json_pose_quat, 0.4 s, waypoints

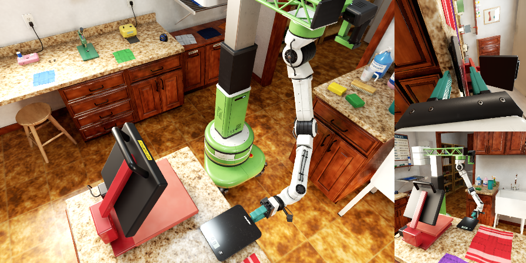R 707 -463 917, 0 -100 -1, 0 -1 100, 44. Camera 1006 -915 2006, -59 34 -74, 50 87 0
{"arm": {"position": [0.707, -0.463, 0.917], "rotation": [0.703, 0.711, -0.003, 0.000], "gripper": 0.044}}

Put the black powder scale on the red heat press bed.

{"arm": {"position": [0.707, -0.487, 0.914], "rotation": [0.702, 0.713, -0.004, 0.000], "gripper": 0.000}}
